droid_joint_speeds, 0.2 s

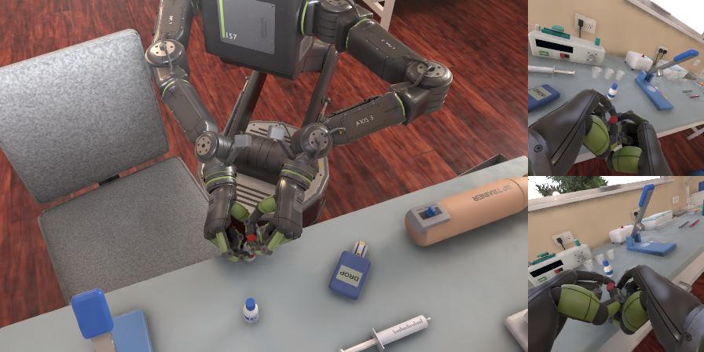R joints 83 -20 -90 34 -143 23 -68, 662 284 17, 22 81 -54, 97 -15 17, 8, tips 14 32 106, 19 64 110, 6 45 63, -10 43 56, -22 42 51. L joints 91 58 -92 96 40 -42 126, 663 269 46, 58 -58 -57, -72 -69 -2, 1, tips 12 -36 105, 19 -59 109, 6 -45 63, -10 -43 56, -22 -42 51. Torso joints 172. Camera 1031 474 720, -59 -27 -76, -41 91 -1

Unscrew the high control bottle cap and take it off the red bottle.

[0.00, 0.00, 0.00, 0.00, -0.01, 0.00, 0.00, 1.00, 0.001, -0.032, 0.022, -0.007, 0.025, 0.023, 0.000, 0.000, 0.000, 0.000, 0.000, 0.000, 0.000, 0.000, 0.000, 0.06, 0.08, -0.09, -0.12, 0.49, 0.47, -0.62, 1.00, -0.021, 0.065, 0.047, -0.017, -0.062, 0.065, 0.000, 0.000, 0.000, 0.000, 0.000, 0.000, 0.000, 0.000, 0.000, 0.000]
